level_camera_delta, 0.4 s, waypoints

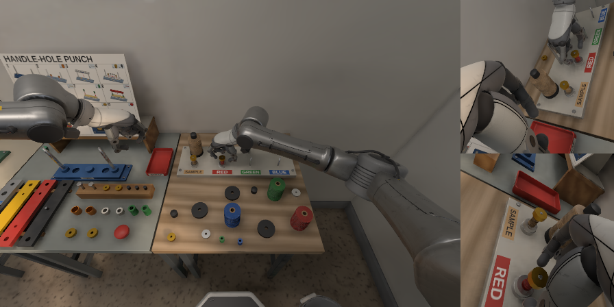R -29 589 497, 1 100 0, -95 1 31, 27, tips 14 21 126, 17 81 128, 7 47 77, -11 43 69. L -298 425 413, 0 100 0, -71 0 -71, 12, tips 16 -31 122, 18 -71 123, 7 -47 80, -11 -43 71. Base. Head 0 48. Camera 648, 0 75 67, 100 0 0

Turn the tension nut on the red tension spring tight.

R496501503500484501495t502505496i501494496m500500504r500500503 L500500500500500500501t500500500i500500500m499500500r500500499
